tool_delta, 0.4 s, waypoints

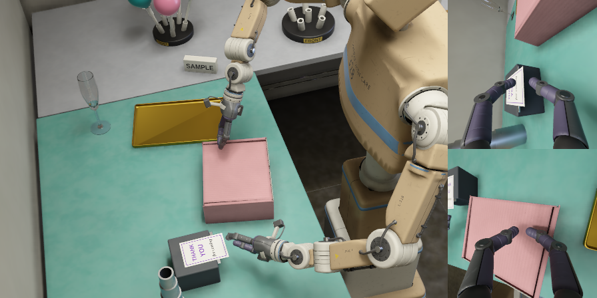R -118 1492 1401, -30 86 -42, -19 38 91, 11, tips 0 -14 146, 0 14 147. L -82 1529 1050, -79 36 49, 47 88 11, 22, tips 0 20 146, 0 -19 146. Base. Camera 1628, -5 73 68, 100 7 0

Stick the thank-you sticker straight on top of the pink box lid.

R500500500500500500501i500500500 L492501510500500500495t500496500i500505499 B500500500
